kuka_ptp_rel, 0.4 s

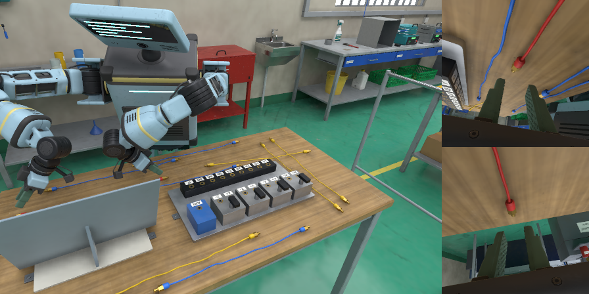R joints 131 53 -126 119 -121 93 -46, 479 -385 67, 26 -58 -77, 91 42 -2, 25. L joints 129 -10 -120 91 -52 93 30, 315 15 61, -35 55 -76, -85 -53 0, 29. Torso joints 426. Base. Camera 1183 157 696, -85 9 -52, 8 100 4

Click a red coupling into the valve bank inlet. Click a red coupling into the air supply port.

R: PTP_REL {A1 -2.11, A2 -1.19, A3 -0.34, A4 -1.05, A5 -1.38, A6 0.00, A7 3.06}
L: PTP_REL {A1 -0.50, A2 -0.16, A3 -0.37, A4 -0.38, A5 -0.33, A6 -0.21, A7 -0.18}
